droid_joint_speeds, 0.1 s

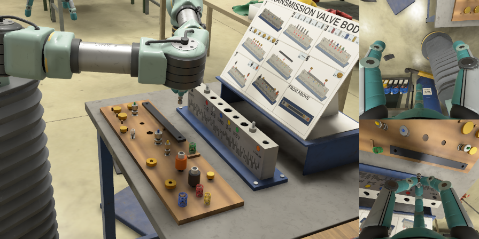R joints 83 56 -73 100 -136 126 132, 491 -343 135, -1 1 -100, 70 72 0, 8, tips 0 -12 146, 10 6 146, -11 6 146. L joints 113 30 -88 105 -109 121 -54, 439 109 281, 0 0 -100, 0 -100 0, 142, tips 0 82 147, 71 -41 147, -71 -41 147. Torso joints 376. Base. Camera -411 -1007 644, 71 52 -48, 61 -79 4

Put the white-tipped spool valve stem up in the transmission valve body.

[0.23, -0.04, -0.13, -0.91, -0.07, 0.03, -0.37, 1.00, 0.000, 0.000, 0.000, 0.000, 0.000, 0.000, 0.000, 0.000, 0.000, 0.00, 0.00, 0.00, 0.00, 0.00, 0.00, 0.00, 0.00, 0.000, 0.000, 0.000, 0.000, 0.000, 0.000, 0.000, 0.000, 0.000, 0.000, 0.000, 0.000, 0.00]
